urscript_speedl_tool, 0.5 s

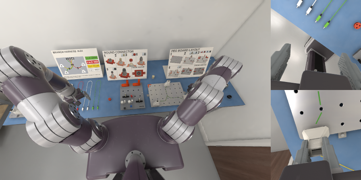R 466 781 384, -1 100 0, -8 0 100, 25. L -377 644 265, 0 100 0, 85 0 53, 94. Base. Camera 871, 0 87 49, 100 0 0

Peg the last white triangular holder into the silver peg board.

speedl(in_tool([-0.001, -0.001, 0.001, 0.01, -0.01, -0.01]), a=5) # right
rq_move(252) # right
speedl(in_tool([0.000, -0.001, 0.000, 0.00, 0.00, 0.00]), a=5) # left
rq_move(0) # left
set_base([0.000, 0.000, 0.000])
